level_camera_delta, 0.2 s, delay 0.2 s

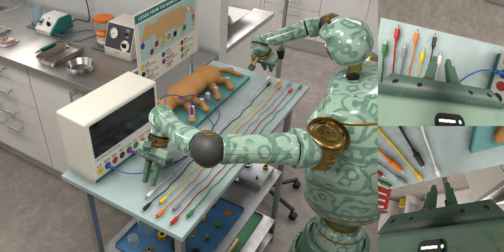R 352 942 1771, 31 82 48, -84 0 55, 21. L -144 943 1019, -24 89 -40, -83 2 56, 21. Base. Camera 1003, -1 58 81, 100 2 0

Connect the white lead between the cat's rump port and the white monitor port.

R501504500500500500500 L500503499500500500500 B500500500
